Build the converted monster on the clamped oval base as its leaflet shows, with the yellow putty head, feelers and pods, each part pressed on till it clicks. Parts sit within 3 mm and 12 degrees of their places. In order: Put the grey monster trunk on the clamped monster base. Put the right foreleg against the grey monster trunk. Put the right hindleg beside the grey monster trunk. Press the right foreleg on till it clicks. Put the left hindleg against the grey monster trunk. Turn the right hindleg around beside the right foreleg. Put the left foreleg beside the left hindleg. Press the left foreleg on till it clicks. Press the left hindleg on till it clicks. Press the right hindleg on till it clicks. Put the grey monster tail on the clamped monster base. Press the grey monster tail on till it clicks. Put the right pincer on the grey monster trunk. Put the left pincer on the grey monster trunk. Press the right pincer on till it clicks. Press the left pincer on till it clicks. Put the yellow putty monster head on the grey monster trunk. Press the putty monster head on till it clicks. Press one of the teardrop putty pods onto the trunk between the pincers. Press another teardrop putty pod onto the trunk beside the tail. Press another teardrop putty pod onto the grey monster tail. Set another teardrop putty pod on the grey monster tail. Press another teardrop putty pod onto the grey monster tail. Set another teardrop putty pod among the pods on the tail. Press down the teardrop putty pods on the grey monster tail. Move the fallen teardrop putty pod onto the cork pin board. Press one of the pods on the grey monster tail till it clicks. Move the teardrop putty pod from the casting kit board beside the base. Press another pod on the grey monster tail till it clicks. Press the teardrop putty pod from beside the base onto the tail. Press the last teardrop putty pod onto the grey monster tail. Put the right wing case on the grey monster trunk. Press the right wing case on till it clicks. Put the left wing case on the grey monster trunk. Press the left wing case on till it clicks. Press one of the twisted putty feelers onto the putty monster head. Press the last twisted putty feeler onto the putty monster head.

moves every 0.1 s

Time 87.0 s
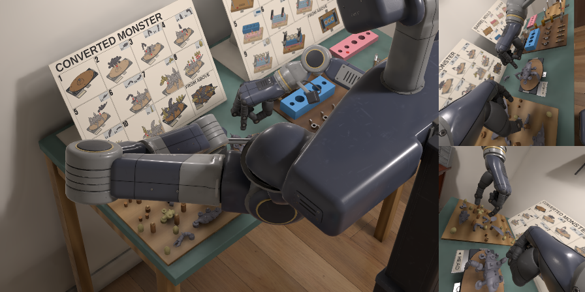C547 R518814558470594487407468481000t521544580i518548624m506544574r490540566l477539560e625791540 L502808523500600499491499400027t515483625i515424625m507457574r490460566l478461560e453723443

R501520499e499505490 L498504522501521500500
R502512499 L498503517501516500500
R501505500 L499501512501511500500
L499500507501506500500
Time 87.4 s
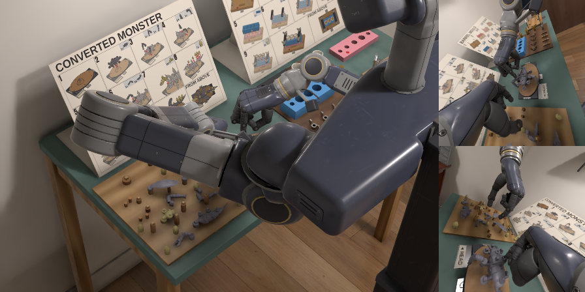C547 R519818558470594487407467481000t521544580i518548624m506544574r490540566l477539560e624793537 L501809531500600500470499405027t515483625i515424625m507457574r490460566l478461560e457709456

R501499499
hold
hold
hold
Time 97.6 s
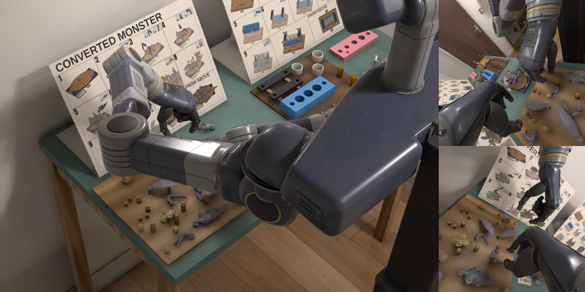C547 R498816520500600500450500587006t515531624i515562626m506544574r490541566l479539560e576789535 L480806547500600500402500479027t515483625i515424625m507457574r490460566l478461560e462738472

R502509500
R502509500
R501509500
R501509500
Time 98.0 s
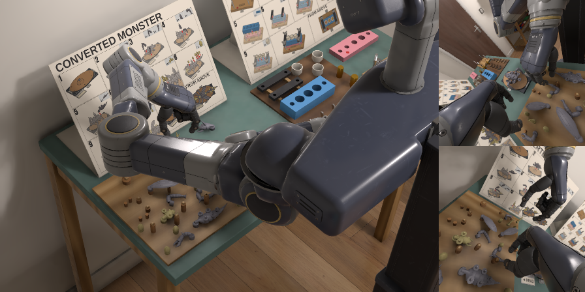C547 R499820521500600500450500587006t515531624i515562626m506544574r490541566l479539560e578790535 L480806547500600500402500479027t515483625i515424625m507457574r490460566l478461560e462738472

R501509500
R501507500
R501506500e501499503
R501506500
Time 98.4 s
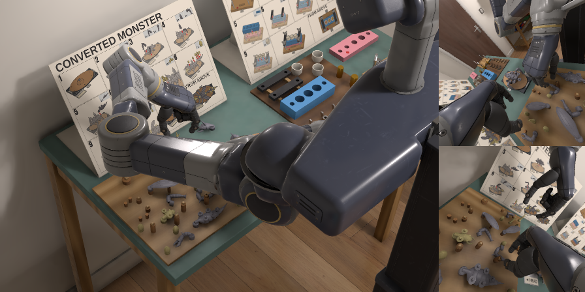C547 R499824521500600500450500587006t515531624i515562626m506544574r490541566l479539560e579790535 L480806547500600500402500479027t515483625i515424625m507457574r490460566l478461560e462738472

R501504500
R501502499
hold
hold
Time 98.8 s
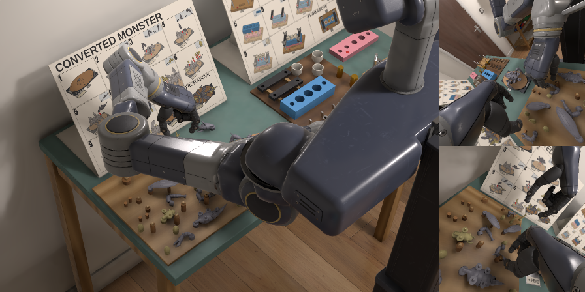C547 R499825521500600500450500587006t515531624i515562626m506544574r490541566l479539560e580790535 L480806547500600500402500479027t515483625i515424625m507457574r490460566l478461560e462738472

hold
R502505500500499500500
R503511500500498500500
R503512500
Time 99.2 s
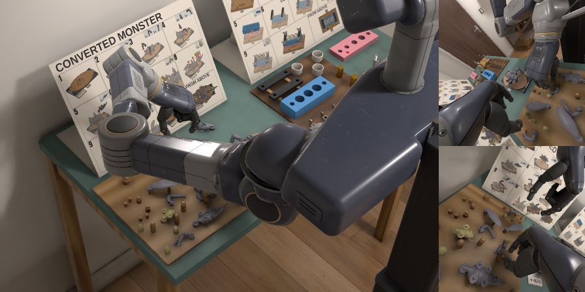C547 R499828521500600500449500586006t515531624i515562626m506544574r490541566l479539560e581791534 L480806547500600500402500479027t515483625i515424625m507457574r490460566l478461560e462738472

R501511500
R501509500
R501506499
R501503499
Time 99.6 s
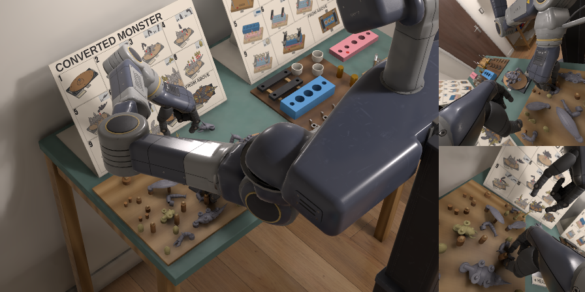C547 R499832521500600500449500586006t515531624i515562625m506544574r490541566l479539560e582792534 L480806547500600500402500479027t515483625i515424625m507457574r490460566l478461560e462738472

hold
Ri500501500
hold
Rt500505500i501496500 Lt500495500i500504500
Lt500487500i500512500
Rt500506500i500495500 Lt500495499i500504499r500500499l501500499
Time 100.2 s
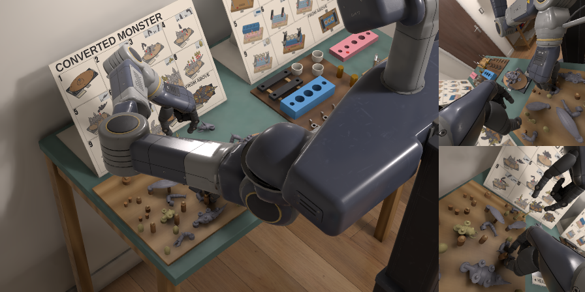C547 R499832521500600500449500586003t515533625i516559626m506544574r490541566l479539560e582792534 L481806547500600500402500479016t515475625i515431626m507457574r490460566l478461560e462738472

R501501500t500507500i500494500 Lt500498500i500503500r500500501l501500500
Rt500507499i500495500 Lt500500499i500501500r500500501
Rt501509499i501494500 Lt500496500i500505500m500500499r500500499l500500499
Rt501507498i501496499 Lt500498500i500503500m499500501r500500499l500500501
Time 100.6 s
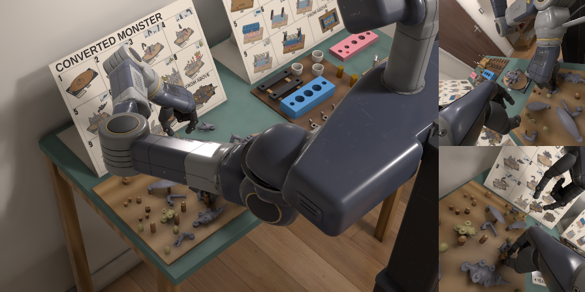C547 R499832520500600500449500586000t515535626i516555626m506544574r490541566l479539560e582792534 L480806547500600500402500479013t515473624i515434625m507457573r490460566l479461559e462738472

Rt501508498i501495498m500500498r500500498l500500498 Lt500496500i500503500r500499500l500500501
Rm500500497r500500497 Lt500499500i500502500m500500501r500500501l500500501
Rm500500497l500500497 Lt500497499i500504499m500500498r500500498l500500498
Rm500500497r500500497 Lt500499500i500502500m500499500r500501500l500500499
Lt500498499i500503499m500500499r500500499l500500499
